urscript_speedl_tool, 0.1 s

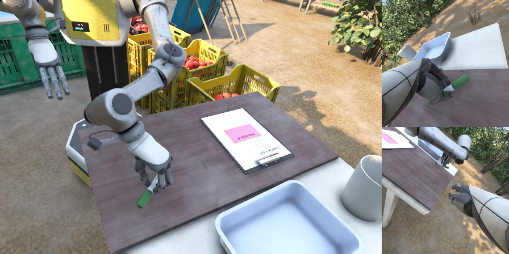R -407 469 749, 1 100 0, 52 0 -85, 40, tips 30 104 102, 29 155 104, 5 166 110, -19 156 105. L -51 552 421, 0 100 0, -92 1 38, 11, tips 16 -37 134, 25 -64 135, 6 -64 135, -11 -46 60. Camera 635, 6 63 77, 100 -9 0

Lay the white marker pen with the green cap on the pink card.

speedl(in_tool([-0.001, 0.000, 0.000, 0.00, 0.00, 0.00]), a=5) # right
rq_move(158) # right
set_thumb([0.000, 0.000, 0.000]) # right
set_index([0.000, 0.000, 0.000]) # right
set_middle([0.000, 0.000, 0.000]) # right
set_ring([0.000, 0.000, 0.000]) # right
speedl(in_tool([-0.208, -0.077, -0.001, -0.01, 0.00, 0.18]), a=5) # left
rq_move(255) # left
set_thumb([0.000, 0.000, 0.000]) # left
set_index([0.000, 0.000, 0.000]) # left
set_middle([0.000, 0.000, 0.000]) # left
set_ring([0.000, 0.000, 0.000]) # left
